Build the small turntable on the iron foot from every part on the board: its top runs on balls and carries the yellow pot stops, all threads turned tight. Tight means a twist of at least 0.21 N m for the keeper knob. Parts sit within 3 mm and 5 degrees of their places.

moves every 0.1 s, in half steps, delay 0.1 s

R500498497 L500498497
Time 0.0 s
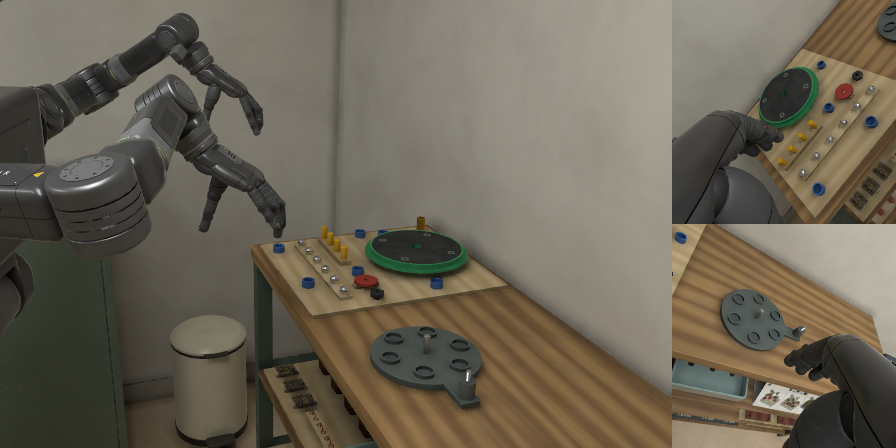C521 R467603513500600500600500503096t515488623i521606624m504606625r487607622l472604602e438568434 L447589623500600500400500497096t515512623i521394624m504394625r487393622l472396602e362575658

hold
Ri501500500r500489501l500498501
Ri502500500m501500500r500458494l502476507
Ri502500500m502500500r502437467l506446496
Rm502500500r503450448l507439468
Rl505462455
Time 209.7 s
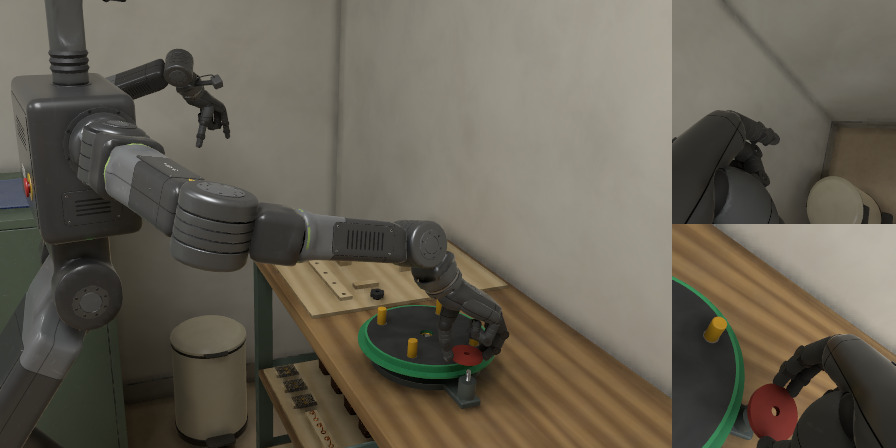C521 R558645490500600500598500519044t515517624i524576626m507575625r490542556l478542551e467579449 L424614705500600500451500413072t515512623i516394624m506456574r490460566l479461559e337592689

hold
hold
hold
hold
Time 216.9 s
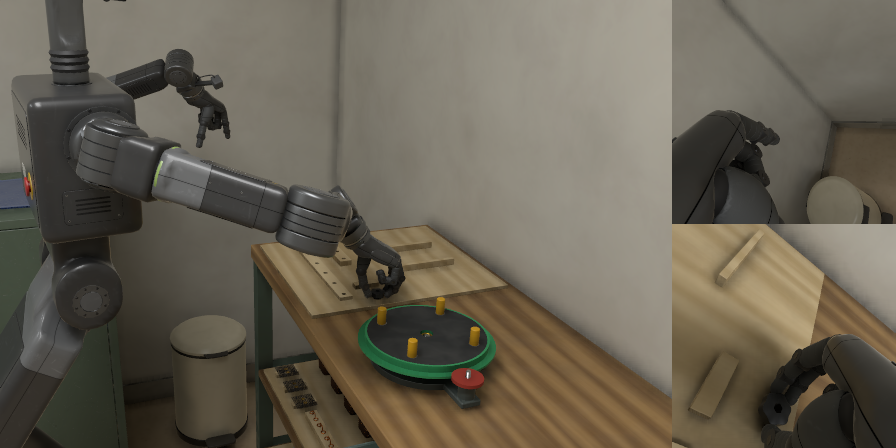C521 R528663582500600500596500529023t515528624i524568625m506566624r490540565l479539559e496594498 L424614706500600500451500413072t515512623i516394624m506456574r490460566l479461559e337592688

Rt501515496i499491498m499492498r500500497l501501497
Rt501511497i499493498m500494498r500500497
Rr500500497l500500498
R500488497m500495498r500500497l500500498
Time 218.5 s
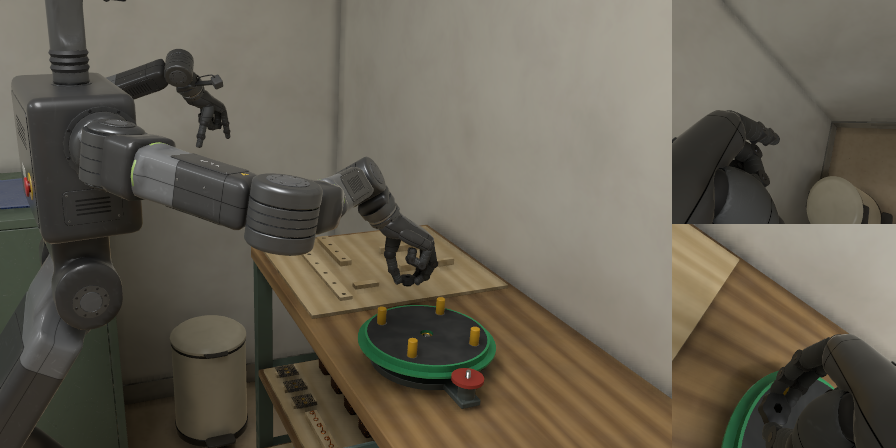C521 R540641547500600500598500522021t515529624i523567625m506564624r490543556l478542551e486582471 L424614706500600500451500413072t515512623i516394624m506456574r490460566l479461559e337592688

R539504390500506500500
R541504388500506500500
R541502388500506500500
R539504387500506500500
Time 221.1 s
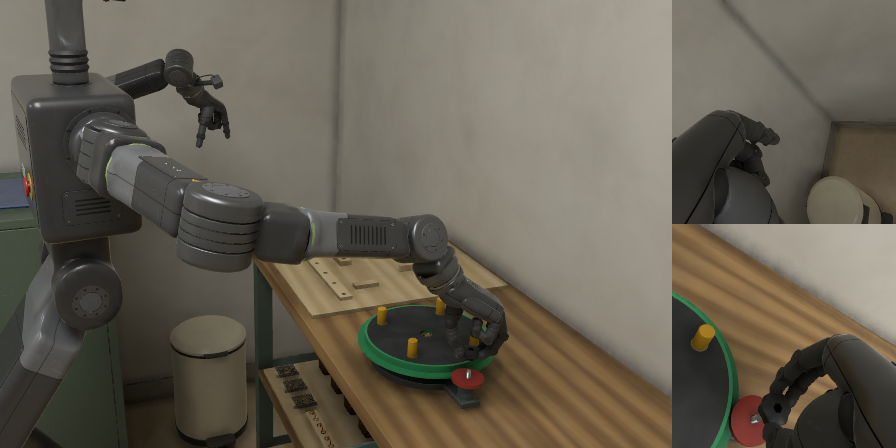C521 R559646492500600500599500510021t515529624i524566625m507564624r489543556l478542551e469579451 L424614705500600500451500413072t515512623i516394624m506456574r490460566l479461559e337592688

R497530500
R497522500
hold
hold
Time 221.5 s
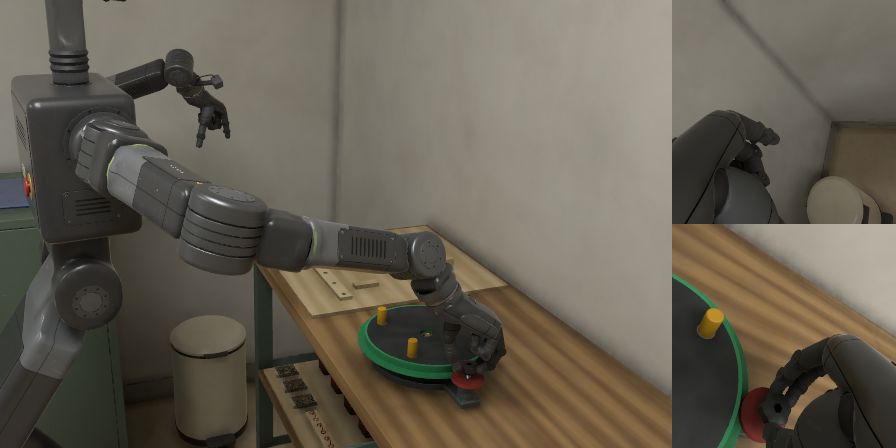C521 R559652492500600500599500510021t515529624i524566625m507564624r489543556l478542551e469580451 L424614705500600500451500413072t515512623i516394624m506456574r490460566l479461559e337592688

Rt502514496m499493498
Rt502516495i498491498m499492497
Rt503518495i498490498m499491497
R499500502500518500500t504528489i498485495m500487494
R499500502500550500500t505531487i498483494m500485493
R499500504500576500500t505532486i498482494m499484493
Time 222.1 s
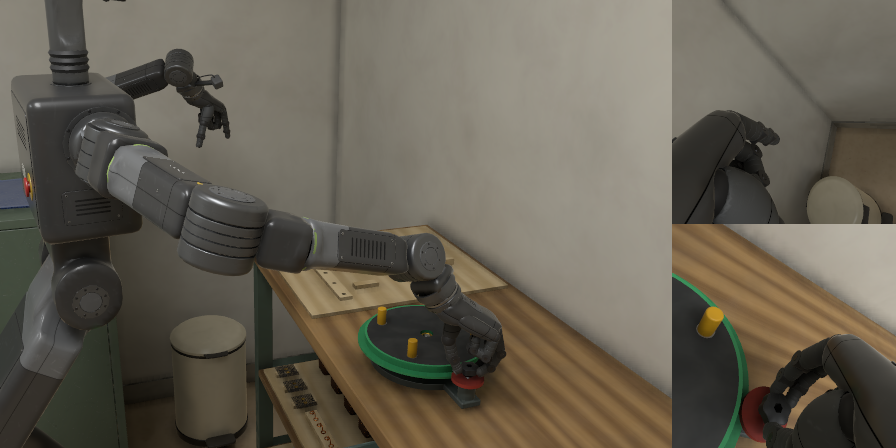C521 R559652492500600500600500507020t515530624i524566625m506564624r489543556l478542551e469581451 L424614705500600500451500413072t515512623i516394624m506456574r490460566l479461559e337592688

R499500504500594500500e542504537
R501500506499608502500
R502500504499618502500
R502500504499622502500
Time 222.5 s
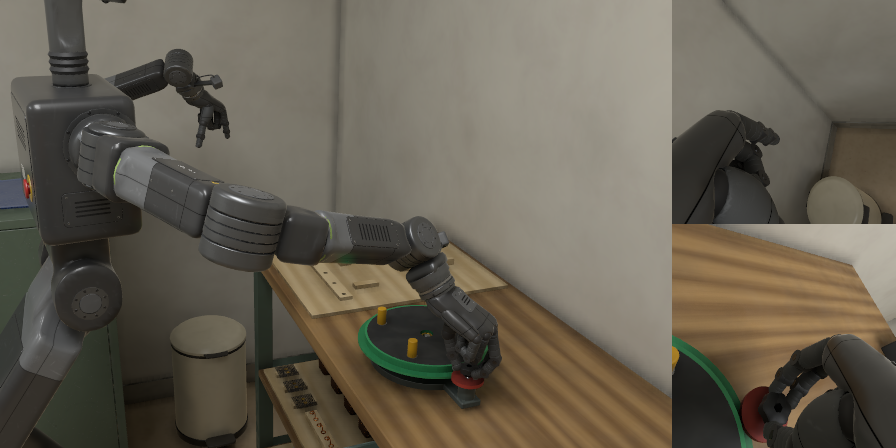C521 R558652492500600501586500448019t515530624i525565625m505563624r489543556l478542551e477582458 L424614705500600500451500413072t515512623i516394624m506456574r490460566l479461559e337593689

R502500504499622502500
R503500503499622502500
R503500503499616502500t505531487m501486494
R503500503498608499500
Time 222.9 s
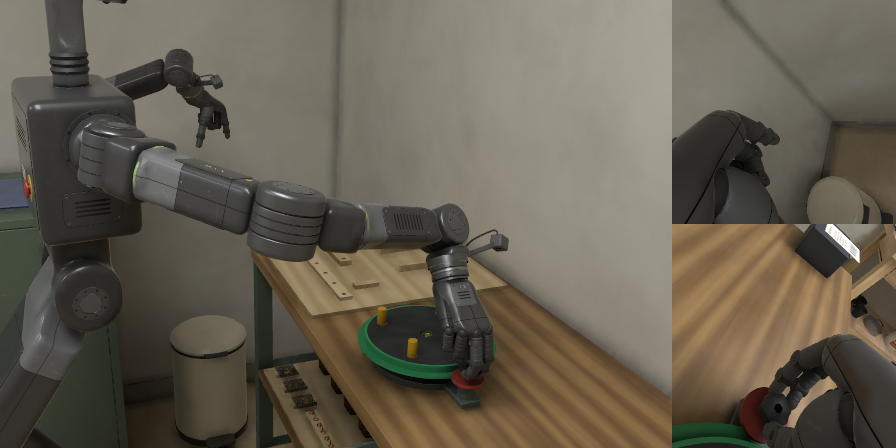C521 R558652493500600500520501402019t514530624i525565625m505562624r489543556l478542551e489586475 L424614706500600500451500413072t515512623i516394624m506456574r490460566l479461559e337593689

R503500503500594500500t504521493i498489497m500491496
R504500501500580500500t501505499i499498500m499497499
R503500500500562500500t501499500i500501500m499500500
R501504498500536500500t501499500i500501500m499500500
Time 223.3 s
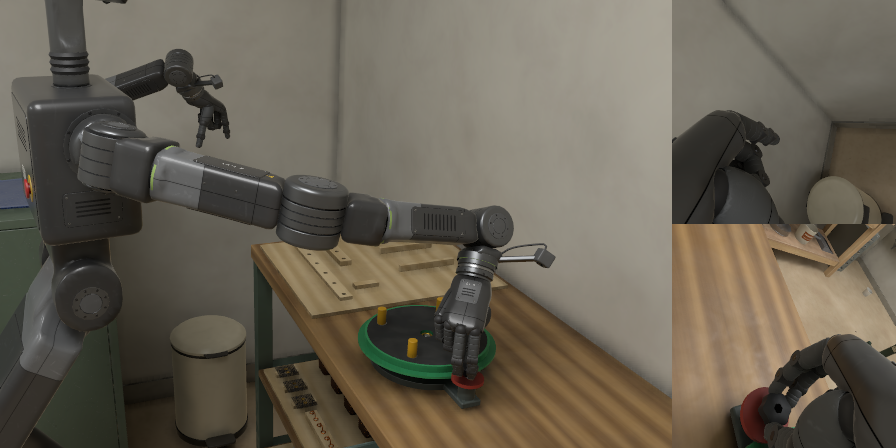C521 R559652493500600500455500411020t513529624i525566625m506564625r489543556l478542551e496589495 L424614706500600500451500413072t515512623i516394624m506456574r490460566l479461559e337593689

R503506497500506500500t501498500i500501500m499501500
R503504497500474500500t501498500i500502500m499501499
R501500496500452500500t501494500i500506500m500505500r500499502l500499501
R498498496500442500500t501495500i499506499m501506499r501496503l501498504
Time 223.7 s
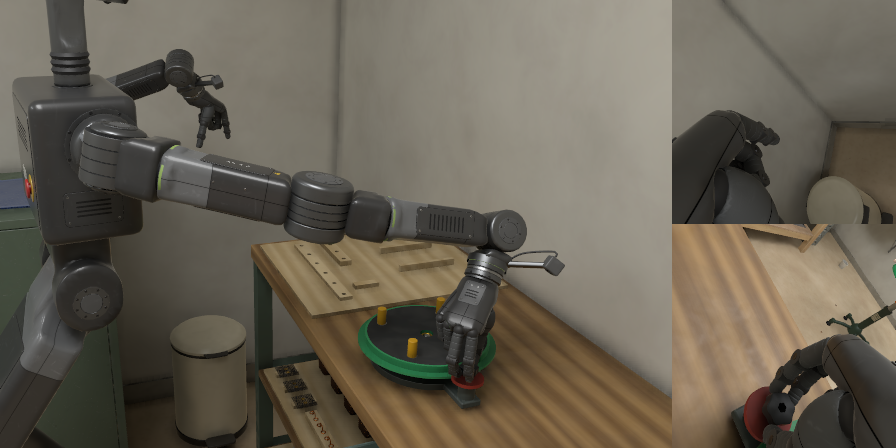C521 R559653493500600500448500415025t514527624i525568625m504566625r489543556l478542551e497590500 L424614706500600500451500413072t515512623i516394624m506456574r490460566l479461559e337593689

R497498497501434498500i499503500m502505500r500499505l500499503
R498498499501412498500i499499500m501502500r500499504l501498505
R498498499500392500500m501500501r500501505l500500503
R497498500500382500500l500500503
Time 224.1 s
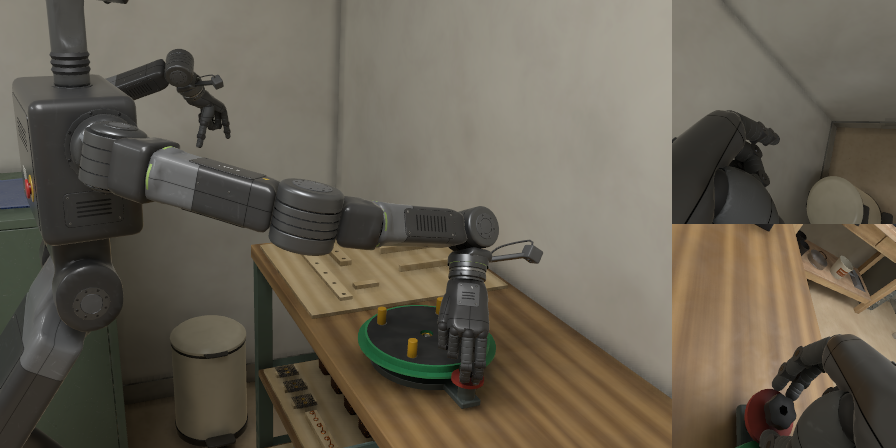C521 R559653493500600500494500400035t515522624i524573625m506572625r490541560l478540555e492587483 L424614706500600500451500413072t515512623i516394624m506456574r490460566l479461559e337593689

R496498502500382500500r500500503l500500502
R497498500501380498500r500500502
R499498502503382500500
R500498500502384501500r500499501l501500501
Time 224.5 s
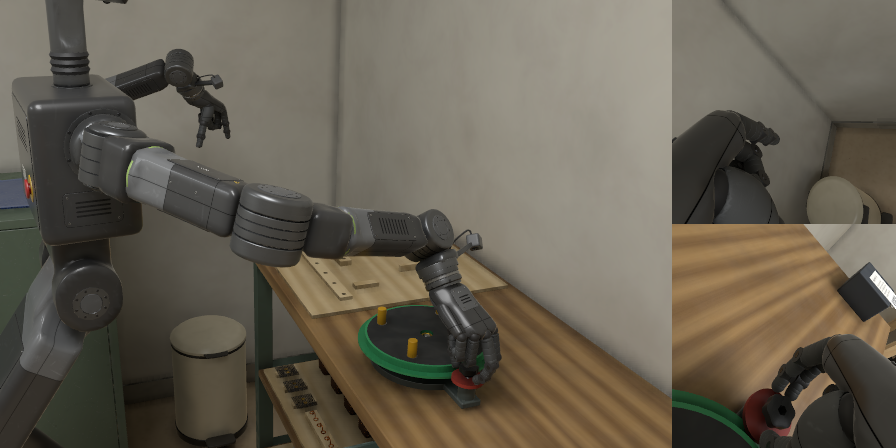C521 R559653493500600499569500428035t515522624i524571625m506572625r490541565l478540558e481584464 L424614705500600500451500413072t515512623i516394624m506456574r490460566l479461559e337593689

R499498502500390500500t500502500i500497500m500496500r500499501l501499501
R500498500501410498500t500508500i500492500m500491500
R502498501501434498500t500510500i500493500m500495500
R503496500501464498500t500503500i500498500m500500499
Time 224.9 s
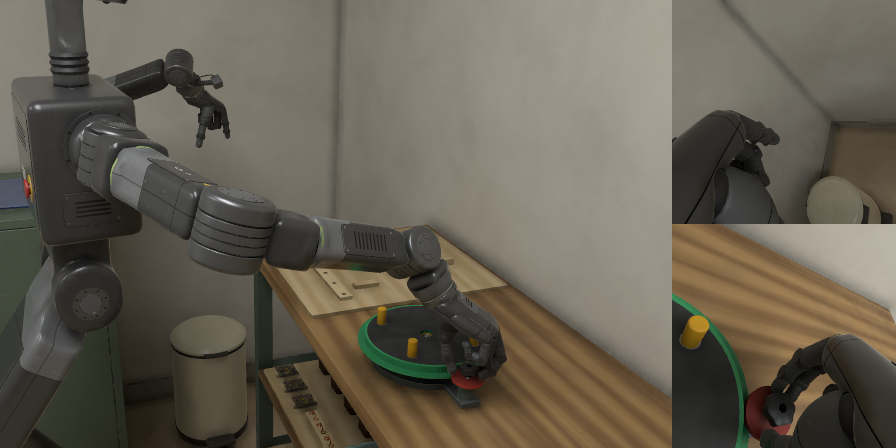C521 R558653493500600499600500494029t515524624i524568625m506568626r490540566l479539559e471581453 L424614705500600500451500413072t515512623i516394624m506456574r490460566l479461559e337593689

R502498501501494498500t500499500i500499500m500498499
R502500501502534501500t501513496i499493498m500491497r500501498l500500499
R502500501502568501500t503527491i498486496m499485495r500500497l501500497
R502498501500592500500t504533486i498483494m499483493r500500497
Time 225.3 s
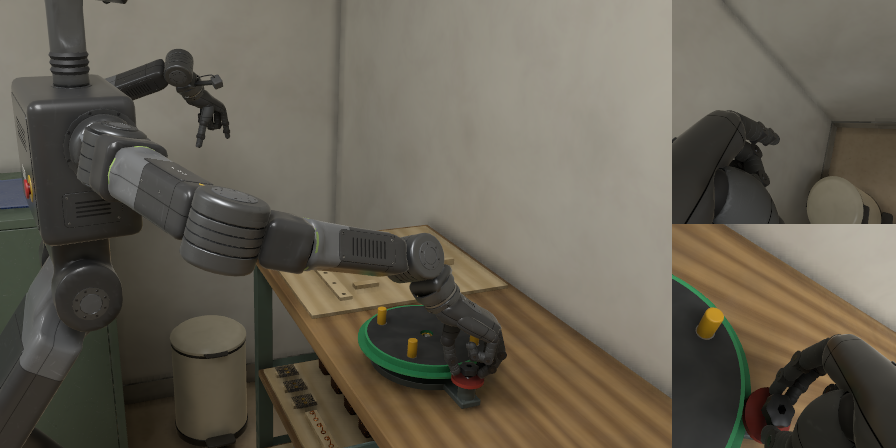C521 R559653493500600500600500501023t515527624i524565625m506566625r490540566l479539559e470581452 L424614705500600500451500413072t515512623i516394624m506456574r490460566l479461559e337593689

R500498500500606500500i498485495r500500497l501501497
R500498500500616500500t504533487i497485495m499483493r500500497l501500497
R500498500500620500500r500500497l500500498
R500498500499622502500t504533486r500500497l500500498
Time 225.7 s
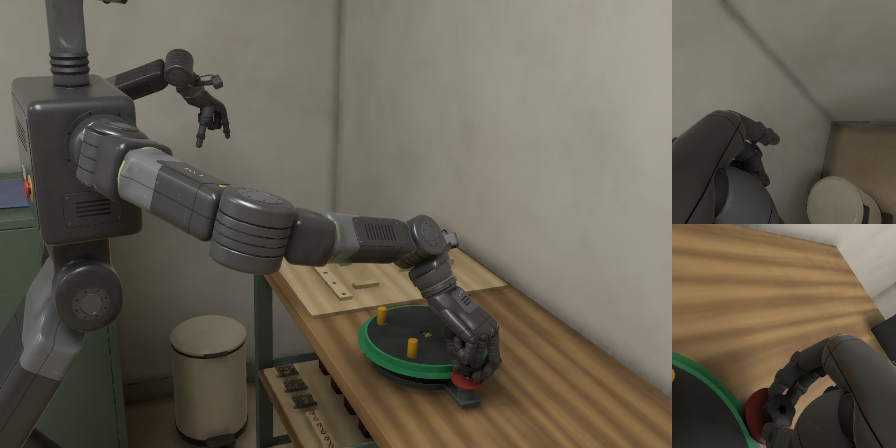C521 R559653493500600501577500436020t515529624i524563625m506564625r490540561l479539555e479584461 L424614705500600500451500413072t515512623i516394624m506456574r490460566l479461559e337593689

R500498500499622502500r500501497l500500498
R498498499499616502500t503531487l500501498
R498498499499604502500
R498498499499596502500t502526491i499488496m501486495r500501499e535504605
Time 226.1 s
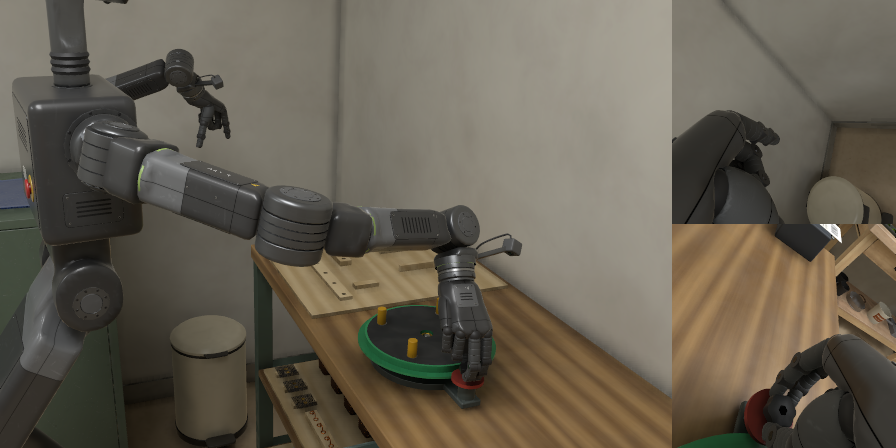C521 R559653493500600500505500400020t515529624i523564625m505564625r490541558l479540553e491589479 L424614706500600500451500413072t515512623i516394624m506456574r490460566l479461559e337593689

R498498499500582500500t501511497i500495499m501494498
R498498499500568500500t500499500i499500500m499500500r500500501l500499501
R497498500500544500500i499501500m499501500r500499501
Rt501499500i499502500m499501500
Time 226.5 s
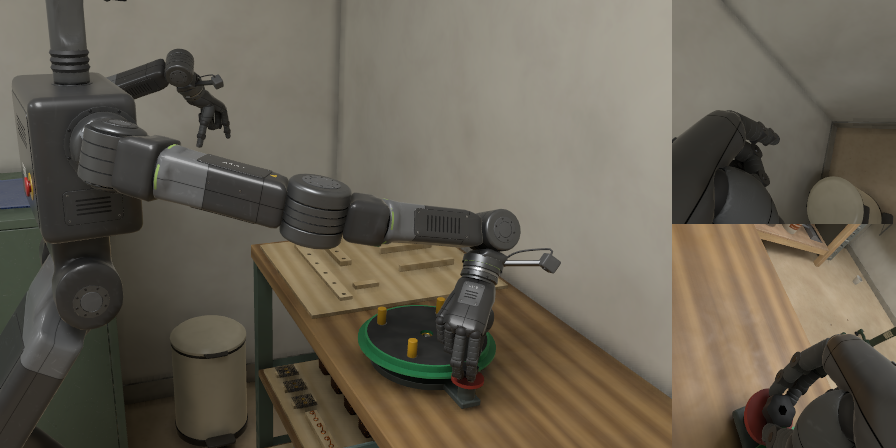C521 R559653493500600500449500414022t515527624i524564626m506565626r491541558l479540552e497590499 L424614706500600500451500413072t515512623i516394624m506456574r490460566l479461559e337592688

R498498499498486499500t500498500i500502500m500502500
R500498497500458500500t500495499i500503499m500504499
R498498496500444500500t500495500i500504499m501505499r500500503l500500503
R498498496500440500500m501503500r500500504
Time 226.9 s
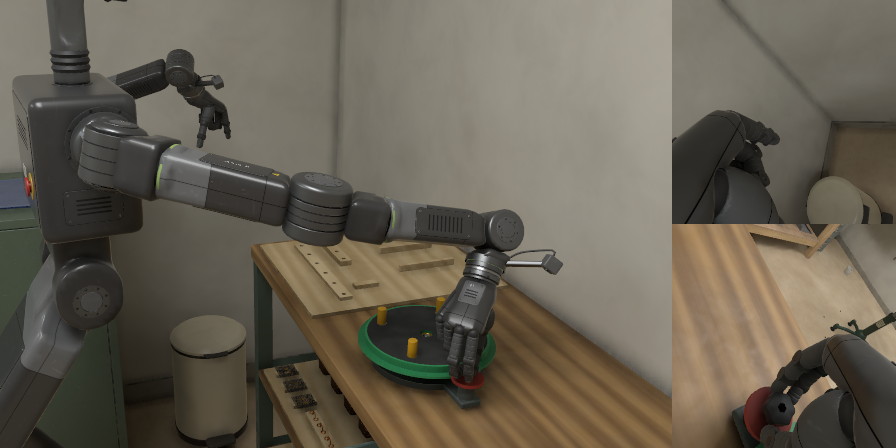C521 R559653493500600500452499412028t515525624i523568626m505568626r491540558l478539553e497590498 L424614706500600500451500413072t515512623i516394624m506456574r490460566l479461559e337592688

R500498497501424498500i500502500r500499503l501499503
R500498497501402498500m501500500r499500502l501500502
R498498499500386500500t500501500r499500502
R497498500500382500500r500500502l500500502
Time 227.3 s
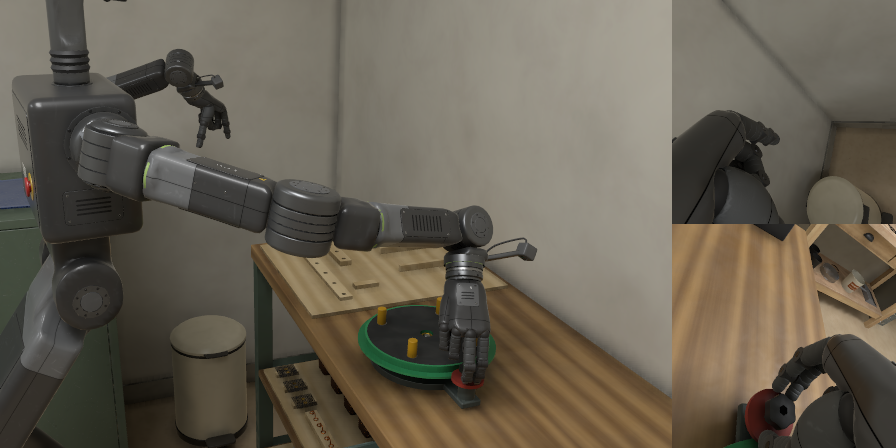C521 R559653493500600500503500400035t515521624i523572625m506571625r490540562l479538557e491587480 L424614706500600500451500413072t515512623i516394624m506456574r490460566l479461559e337592688

R497498500500380500500r500500502
R497498500503380500500r500500502l500500502
R499498502503382500500
R500498500501384498500i500501500r500500501
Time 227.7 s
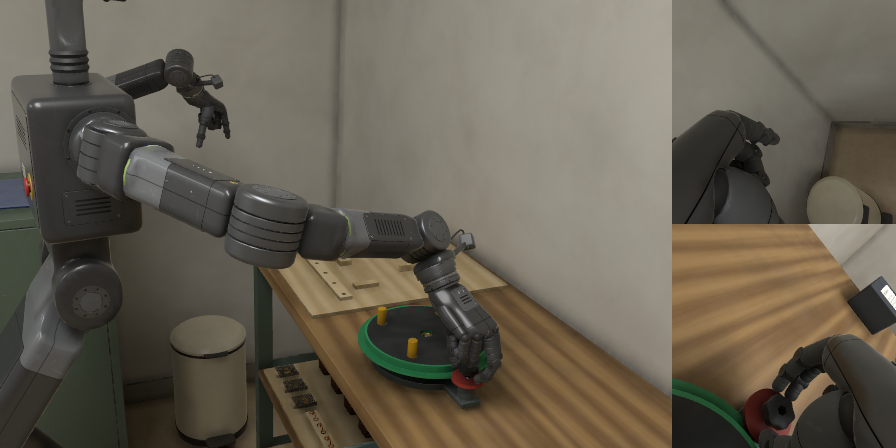C521 R559653493500600499576500435034t515522624i523572625m506571625r490540565l479539559e480583462 L424614705500600500451500413072t515512623i516394624m506456574r490460566l479461559e337592688

R500498500501398498500t500505500i500495500m500494500
R500498500501418498500t500510500i500490500m500490500
R502498501501450498500t500505499i500499500m500498499
R502498501500476500500t501513496i499496498m500495497r500501498l500501498
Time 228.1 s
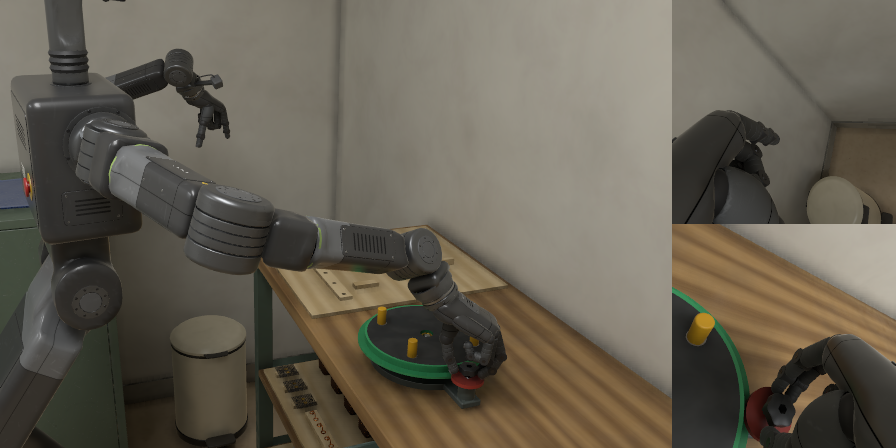C521 R559653493500600500600500500026t516527624i523568625m506567626r490540566l479539560e471581452 L424614705500600500451500413072t515512623i516394624m506456574r490460566l479461559e337592688

Rt502525490i499490496m499490494r500500497l501500497
Rt502530488i499486496m499486494r500500497l501500497
R503496500r500500497l501501497
R503496500501510498500t502529488i498487496m500484494r500500497l501501498
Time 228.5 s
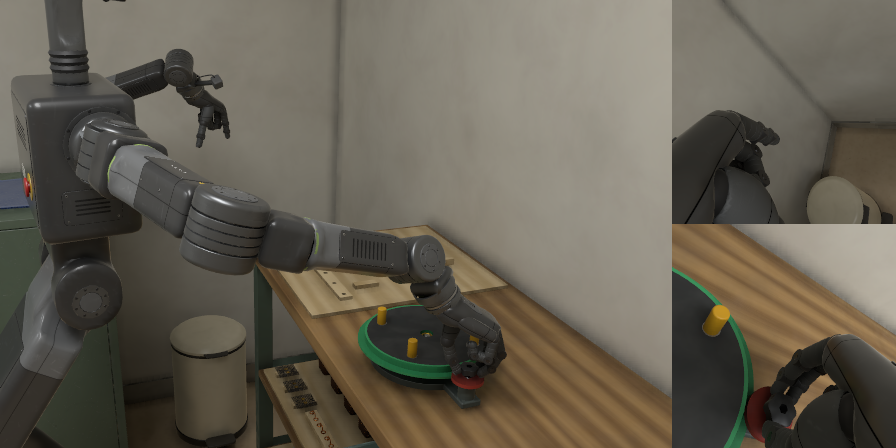C521 R559653493500600499599500511021t516530623i524565624m506566624r490540563l479539557e470581452 L424614705500600500451500413072t515512623i516394624m506456574r490460566l479461559e337592688

R503498500500538500500t502530488i498487496r500500497l500500498
R503498500500570500500r500500497l500500498
R503498500500592500500t502528489i498488497m499486495l500500498
R503498500500606500500t502529488i498488496r500501497l500501498
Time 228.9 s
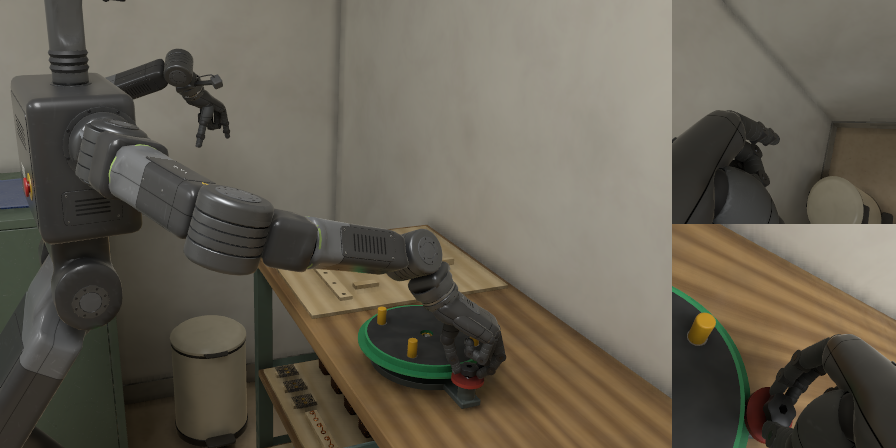C521 R559653493500600500599500487020t516530623i524564624m507566624r490540560l479540554e472581454 L424614705500600500451500413072t515512623i516394624m506456574r490460566l479461559e337592688

R501498498500616500500t503531487i498487496m499485494l500501498
R501498498499622502500
R501498498499624502500r499501499l500501499e566518593
R501498498499622502500
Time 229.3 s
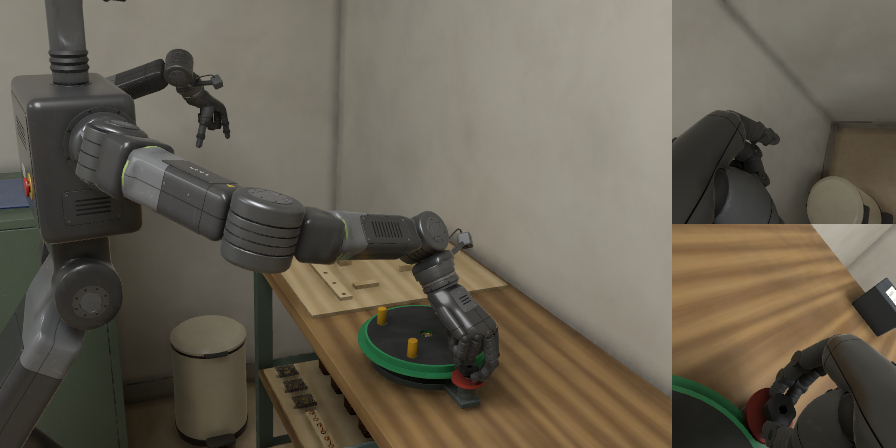C521 R559653493500600501563501422020t516530623i524564624m506566625r490541557l478541552e482585465 L424614706500600500451500413072t515512623i516394624m506456574r490460566l479461559e337592688

R500498497499616502500
R498498499499606502500t503531487r500502499
R498498499499596502500t502527490i498489497m500487495r500501500
R498498499499582502500t501512497i499496499m500494498
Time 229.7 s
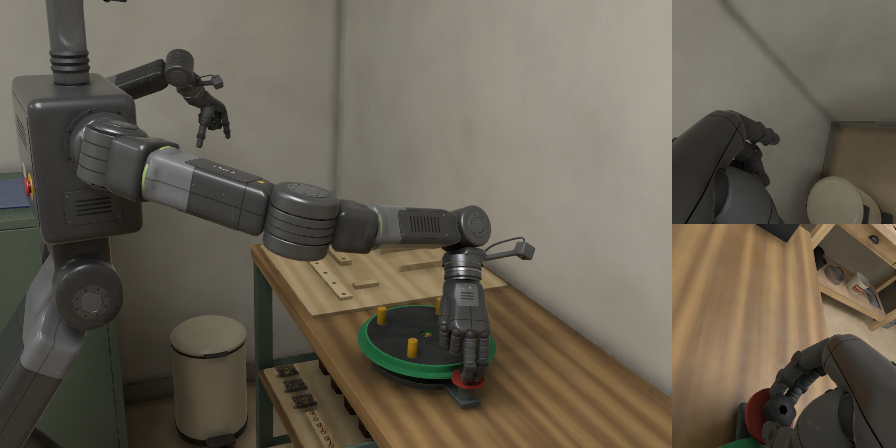C521 R559653493500600500488500401020t516530623i524564625m506566625r490542556l478542551e493589484 L424614706500600500451500413072t515512623i516394624m506456574r490460566l479461559e337592689

R498498499500570500500t500499500i500501500m499500500r500499500
R497498500500544500500m500501500r500499500
Rt500499500i500501500m500501500
R498498499500486500500t500498500i500502500m500502500
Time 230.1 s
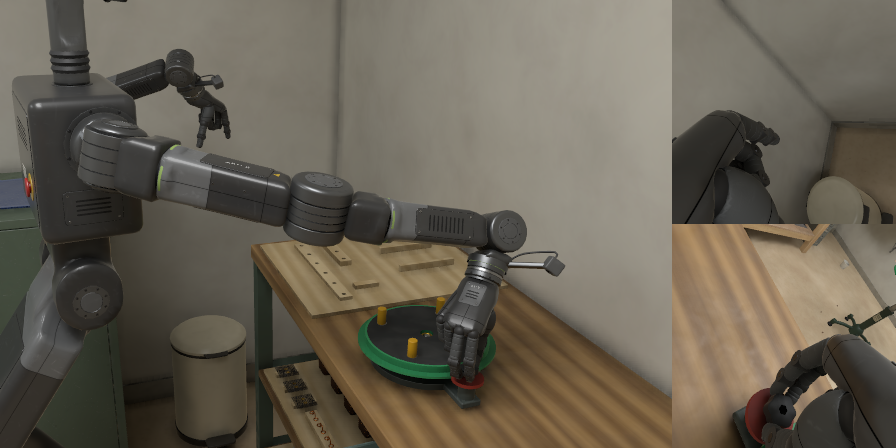C521 R559653493500600500443500418024t515528624i524566625m506567625r490542556l478542551e497591503 L424614706500600500451500413072t515512623i516394624m506456574r490460566l479461559e337592689

R498498499500460500500t500496500i500504500m500504500
R497498497500444500500
R497498497500440500500t500497500m500501500r500500501l500499501
R498498499501424498500t500498500r500499502l500500503
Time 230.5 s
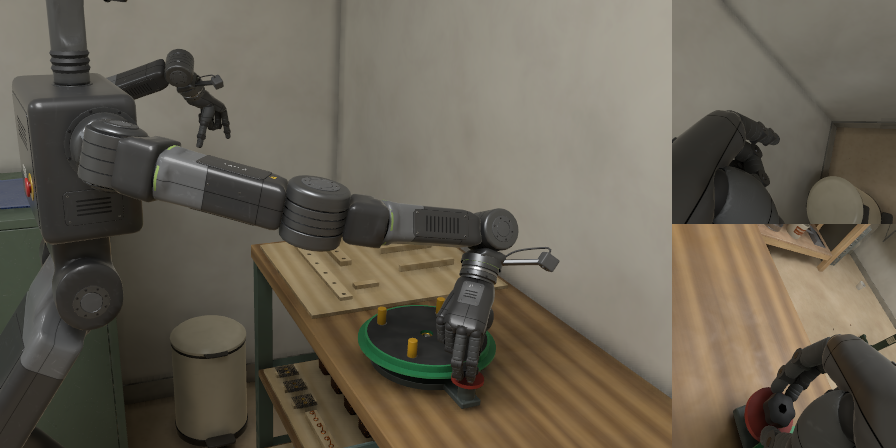C521 R559653493500600499461499408031t515525624i524570625m506571625r490542556l478542551e496590494 L424614706500600500451500413072t515512623i516394624m506456574r490460566l479461559e337592688

R500498497500402500500r500499506l500499503
R497498497500384500500i500501500r500499505l501497504
R497498500502380501500l501498505
R497498500502380501500m500501500r500500502
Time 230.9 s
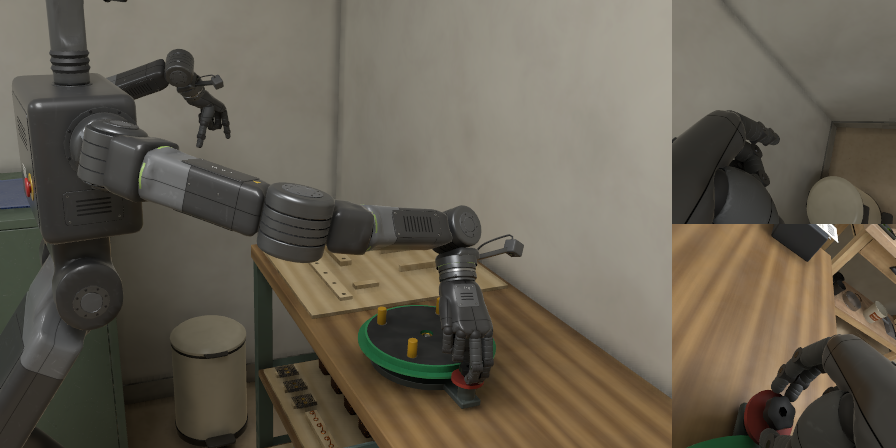C521 R559653492500600499523499403033t515523624i524570625m506571625r490540561l478540555e489587475 L424614706500600500451500413072t515512623i516394624m506456574r490460566l479461559e337592689

R499498502501380498500r500500502l500501503
R499498502501382498500r500500502l500500502
R499498502501384498500t500499500r500500503
R500498500503398500500t500505500i500495500m500494500
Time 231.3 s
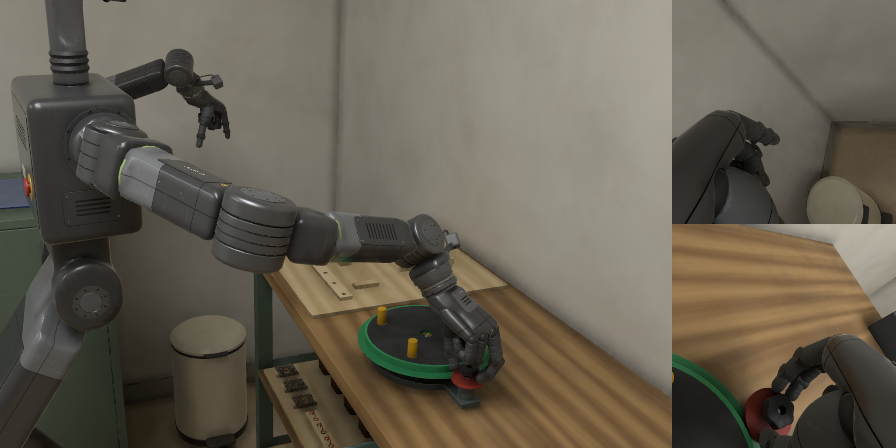C521 R559653493500600499588500452034t515523624i524571625m506572625r490540564l478539559e476583458 L424614705500600500451500413072t515512623i516394624m506456574r490460566l479461559e337592689

R501498498501418498500t500510500i500490500m500490500
R503496500501448498500t501508499i499497500m500496499r500500499l501500499
Rt502517495i498493498m500493497r500500497l501500497
R500498503502516501500t503529489i498487495m500488494
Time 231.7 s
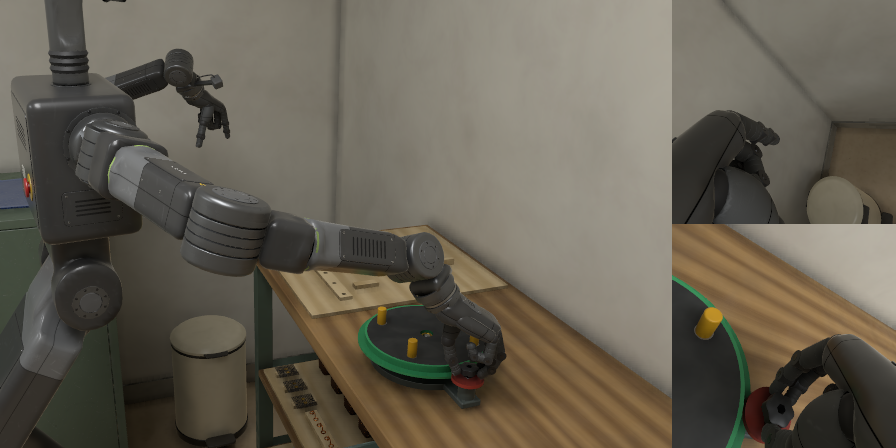C521 R559653492500600499600500508024t515528624i524567626m506566626r490540566l479539560e470581452 L424614705500600500451500413072t515512623i516394624m506456574r490460566l479461559e337592689

R502498501500554500500t503530488i498485495m500487494r500500497l501500497
R503496503500580500500t503531487i498482494m499485493r500500497l501500497
R503496503500600500500m499485494e541512542
R503498500500614500500r500500497l500500498
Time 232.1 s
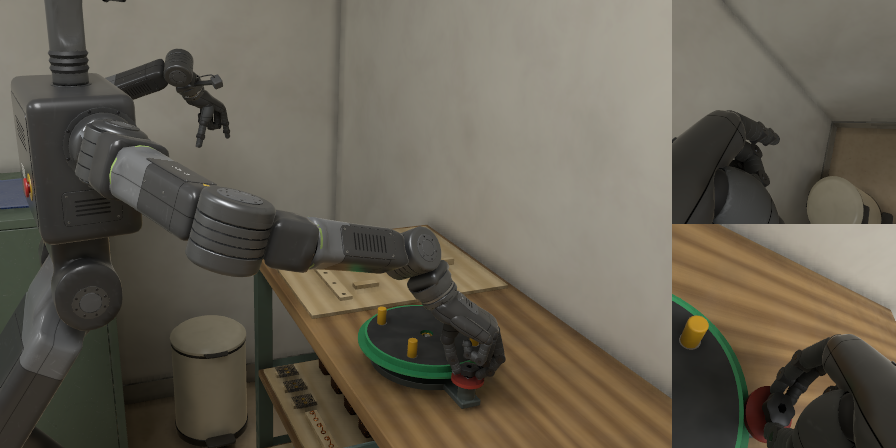C521 R559653493499600500598501480020t514530623i523566625m506565624r490540562l479539556e472582454 L424614705500600500451500413072t515512623i516394624m506456574r490460566l479461559e337592689

R503498500498620499500t506531487l500500498e564516574
R503496500497622500500i498484495r500501497
R501496498497622500500
R501496498499622502500t508532486l500501499
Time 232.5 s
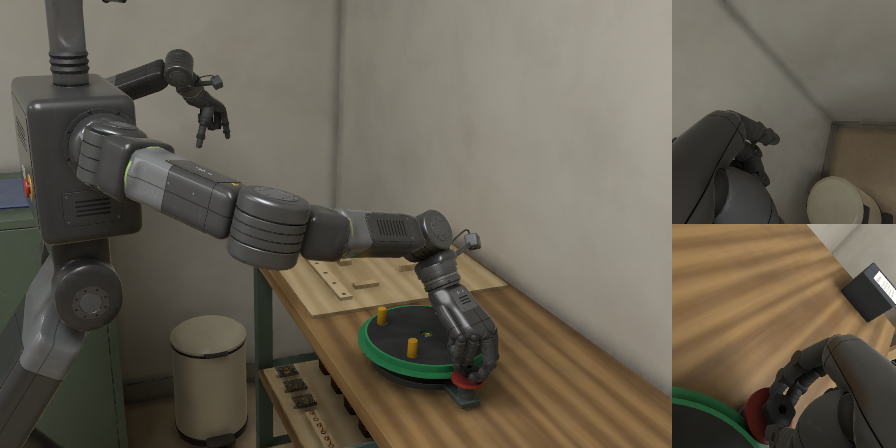C521 R559653493500600500554500416020t512530624i524565625m506564624r490540559l479539553e484585467 L424615705500600500451500413072t515512623i516394624m506456574r490460566l479461559e337593689

R501498498499614502500r499501498
R498498499499604502500
R498498499500592500500t505520493i498491497m499491497r500500499
R501498498500578500500t501503499i500498499m500498499r501500501
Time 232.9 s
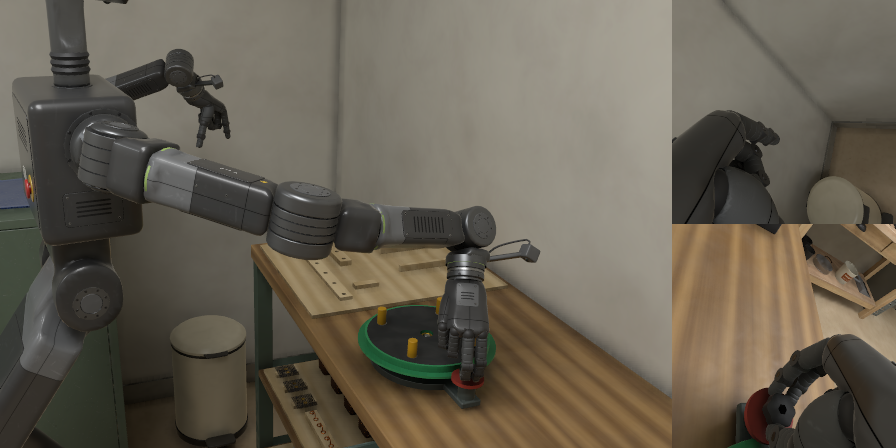C521 R559653493500600500480500402020t512530623i525565625m506565624r490541557l479540552e494589487 L424614706500600500451500413072t515512623i516394624m506456574r490460566l479461559e337593689

R498498499500558500500t499499500i500501500m500501500
R497498500500530500500t500499500i500501500m501501500r500500501
R498498499500502500500t501498500i500502500m500501500
R500498497500472500500t501498500i500502500m500502500
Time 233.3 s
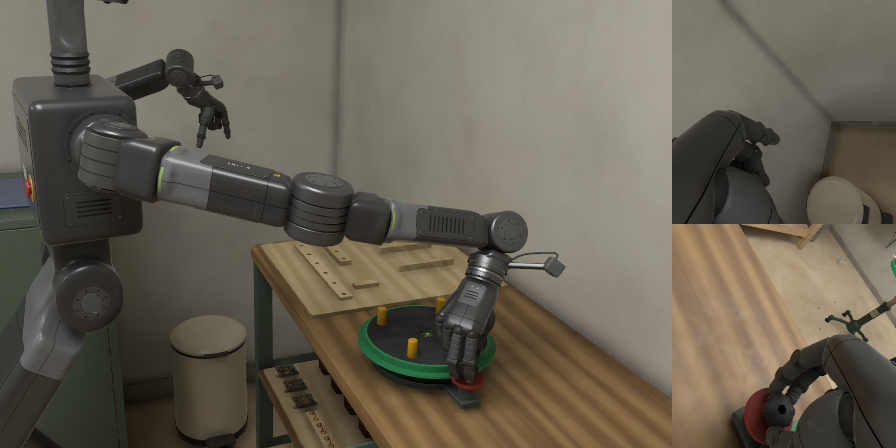C521 R559653493500600500442500419024t511528624i525566625m506566625r491541558l479540552e498591503 L424614706500600500451500413072t515512623i516394624m506456574r490460566l479461559e337593689

R500498497500452500500t502494500i499505500m500505500r500500502l500500502
R497498497500442500500m500506500r500498503l501498503
R497498500500432500500t502497500i499502500m500504500r500499506l500499504
R497498500500412500500m500500501
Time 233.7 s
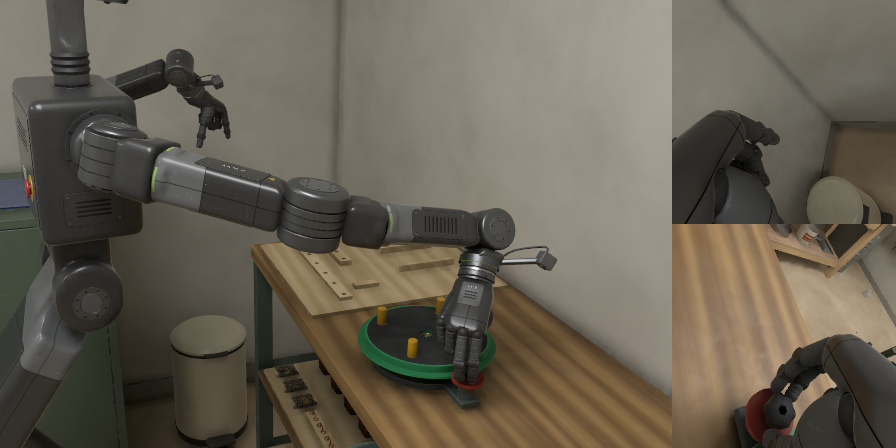C521 R559653493500600500466500406033t513523624i524571625m506571625r491541560l479539554e495590492 L424614706500600500451500413072t515512623i516394624m506456574r490460566l479461559e337593689

R498498499500392500500t502500500m500499500l500500502e458472400
R498498499500384500500t501500501r500500502l500500502
R497496500503382500500
R496500502502382501500r500500502l500500502
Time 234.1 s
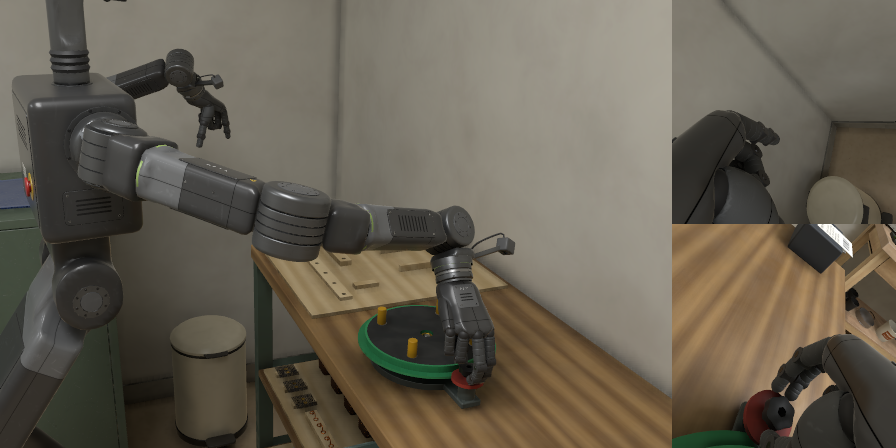C521 R559653492500600499534499406034t515522624i524571625m506572625r491540564l479539557e487585473 L424614706500600500451500413072t515512623i516394624m506456574r490460566l479461559e337591688

R499498502501380498500
R499498502501382498500
R500498500501390498500t500504500i500498500m500497500
R500498500501410498500t500506500i500492500m500492500
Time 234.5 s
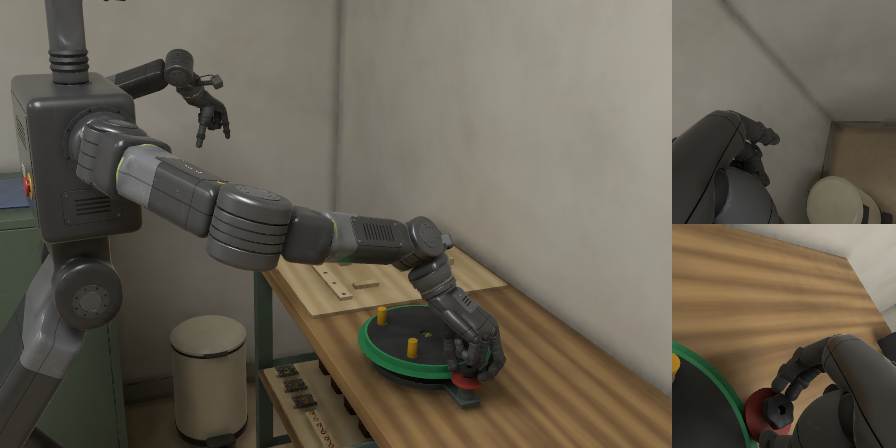C521 R559653493499600499592500461034t515522625i524571625m506572625r491540566l478539559e475582457 L424614705500600500451500413072t515512623i516394624m506456574r490460566l479461559e337592688

R503496500501432498500i500491500m500490500
R503496500501464498500t500505500i500496500m500495500
R502498501t500502500i499500500m500500499
Rt501517495i499494498m500495497r499500498l501501499
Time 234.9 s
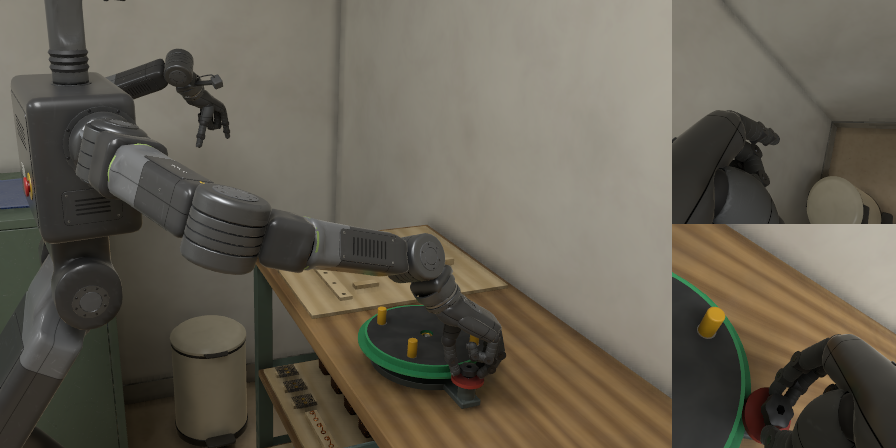C521 R559653492500600499600500510024t515526625i524565626m506565626r491540566l478539559e470580452 L424614705500600500451500413072t515512623i516394624m506456574r490460566l479461559e337592688

R502498501500500500500t503529489i498487496m499489495r500500497l501501497
R502498501t504535485i498483494m499485493r500500497
Rm499485493r500500497l501500497
R502498501502522501500i497482494m500484494r500500497
